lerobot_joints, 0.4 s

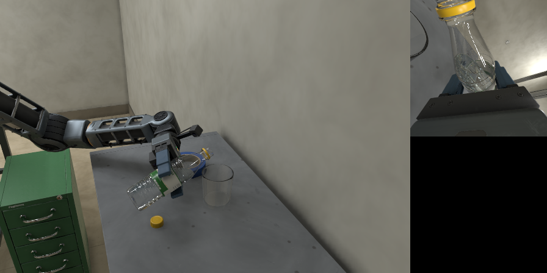R joints 2 40 72 94 66 70 2, 469 -510 111, -83 -53 -15, -31 23 92, 63. Torso joints 410. Camera -74 -826 560, 81 35 -47, 40 -92 1
{"j1.pos": 1.9, "j2.pos": 39.9, "j3.pos": 72.3, "j4.pos": 93.7, "j5.pos": 65.8, "j6.pos": 70.3, "j7.pos": 2.4, "grip.pos": 67, "t1.pos": 410.3}

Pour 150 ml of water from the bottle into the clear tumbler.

{"j1.pos": 2.5, "j2.pos": 38.6, "j3.pos": 73.0, "j4.pos": 90.2, "j5.pos": 61.8, "j6.pos": 71.7, "j7.pos": -1.8, "grip.pos": 63, "t1.pos": 410.4}
